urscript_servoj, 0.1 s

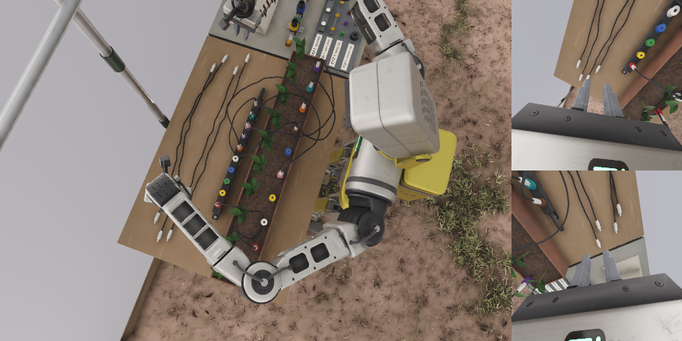R joints 110 40 -110 71 -76 84 -53, 560 -285 241, 9 -1 -100, 98 -16 9, 24. L joints 113 46 -105 75 -82 88 -48, 554 315 280, 17 5 -98, -96 -24 -18, 24. Torso joints 471. Base. Camera 297 321 1135, 7 -19 -98, -94 -33 0
servoj([1.9173, 0.7025, -1.9186, 1.2328, -1.3310, 1.4736, -0.9221]) # right
rq_move(200) # right
servoj([1.9651, 0.7978, -1.8394, 1.3097, -1.4352, 1.5308, -0.8445]) # left
rq_move(200) # left
set_torso([0.471])
set_base([0.000, 0.000, 0.0000])

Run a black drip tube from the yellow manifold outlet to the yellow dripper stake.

servoj([1.8628, 0.6330, -1.9880, 1.2023, -1.4328, 1.4743, -0.9253]) # right
servoj([1.9031, 0.7121, -1.8920, 1.1490, -1.5051, 1.5470, -0.9809]) # left
